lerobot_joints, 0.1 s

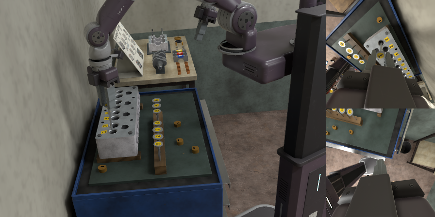R joints -43 22 16 104 39 26 -79, 343 160 272, 2 40 -92, 100 -4 0, 0. L joints 82 45 2 87 -1 45 26, 121 658 222, -1 0 -100, 95 31 -1, 27. Torso joints 955. Base. Camera -854 950 736, 78 -39 -48, -48 -87 -8
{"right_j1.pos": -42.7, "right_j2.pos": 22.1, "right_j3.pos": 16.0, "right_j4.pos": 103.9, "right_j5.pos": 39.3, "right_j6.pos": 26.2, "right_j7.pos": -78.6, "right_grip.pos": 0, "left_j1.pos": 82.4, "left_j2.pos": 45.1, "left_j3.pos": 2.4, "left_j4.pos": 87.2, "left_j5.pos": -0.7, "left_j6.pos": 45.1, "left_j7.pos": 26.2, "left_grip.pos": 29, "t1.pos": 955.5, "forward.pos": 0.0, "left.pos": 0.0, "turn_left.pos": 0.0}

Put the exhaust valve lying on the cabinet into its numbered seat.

{"right_j1.pos": -42.8, "right_j2.pos": 22.1, "right_j3.pos": 15.9, "right_j4.pos": 103.8, "right_j5.pos": 39.3, "right_j6.pos": 26.2, "right_j7.pos": -78.6, "right_grip.pos": 0, "left_j1.pos": 82.3, "left_j2.pos": 45.4, "left_j3.pos": 3.0, "left_j4.pos": 87.6, "left_j5.pos": -0.7, "left_j6.pos": 43.3, "left_j7.pos": 26.3, "left_grip.pos": 0, "t1.pos": 955.4, "forward.pos": 0.0, "left.pos": 0.0, "turn_left.pos": 0.0}
